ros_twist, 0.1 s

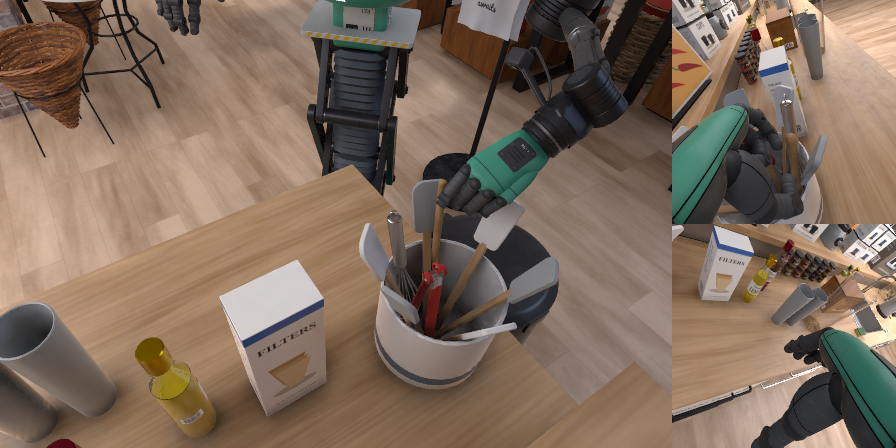R 449 -174 421, 0 0 -100, 100 0 0, 96, tips 15 -12 123, 21 106 124, 4 106 125, -13 107 122, -28 104 102. L 627 266 269, -8 -38 -92, -83 54 -15, 17, tips 17 -24 107, 17 -69 107, 7 -43 73, -10 -41 64, -22 -39 57. Camera 1118 206 749, -63 -15 -76, -24 97 0

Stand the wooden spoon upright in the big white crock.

right_twist: {linear: {x: 0.000, y: 0.000, z: 0.000}, angular: {x: 0.00, y: 0.00, z: 0.00}}
right_gripper: {position: 0.096}
right_thumb: {thumb_x: 0.000, thumb_y: 0.000, thumb_z: 0.000}
right_index: {index_x: 0.000, index_y: 0.000, index_z: 0.000}
right_middle: {middle_x: 0.000, middle_y: 0.000, middle_z: 0.000}
right_ring: {ring_x: 0.000, ring_y: 0.000, ring_z: 0.000}
right_little: {little_x: 0.000, little_y: 0.000, little_z: 0.000}
left_twist: {linear: {x: 0.001, y: 0.018, z: 0.060}, angular: {x: 0.00, y: 0.00, z: 0.00}}
left_gripper: {position: 0.017}
left_thumb: {thumb_x: 0.000, thumb_y: 0.000, thumb_z: 0.000}
left_index: {index_x: 0.000, index_y: 0.000, index_z: 0.000}
left_middle: {middle_x: 0.000, middle_y: 0.000, middle_z: 0.000}
left_ring: {ring_x: 0.000, ring_y: 0.000, ring_z: 0.000}
left_little: {little_x: 0.000, little_y: 0.000, little_z: 0.000}
